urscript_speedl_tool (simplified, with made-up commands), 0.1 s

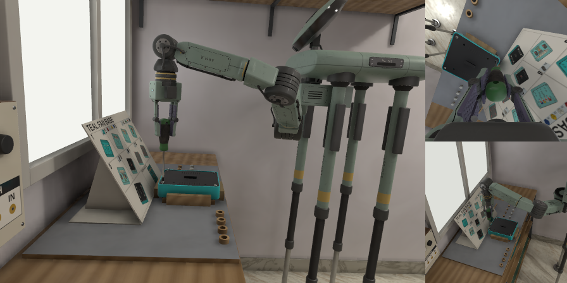R -142 138 875, 0 100 0, -84 0 -55, 31. Base. Camera 1144, 1 19 98, 100 -6 0

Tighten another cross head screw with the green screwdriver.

speedl(in_tool([-0.005, -0.003, 0.003, -0.01, -0.01, -2.25]), a=5)
rq_move(207)
set_base([0.000, 0.000, 0.00])
